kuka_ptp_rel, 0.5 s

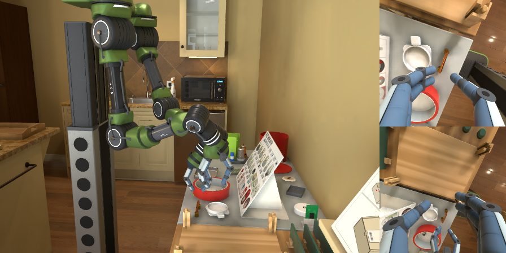R joints 28 -1 115 30 -86 134, 464 -360 222, 0 0 -100, -92 -40 0, 46, tips 0 -32 145, 12 31 147, -12 32 147. L joints -45 25 62 34 -108 61, 391 -167 113, 0 0 -100, -98 -20 0, 27, tips 0 23 146, 12 -21 147, -12 -22 147. Torso joints 797. Base. Camera 474 -1383 656, -9 97 -23, 100 10 1

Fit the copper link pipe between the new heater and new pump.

R: GRIP(46.7)
L: PTP_REL {A1 -0.89, A2 3.19, A3 -8.94, A4 -5.16, A5 -0.56, A6 -12.62}
L: GRIP(26.9)
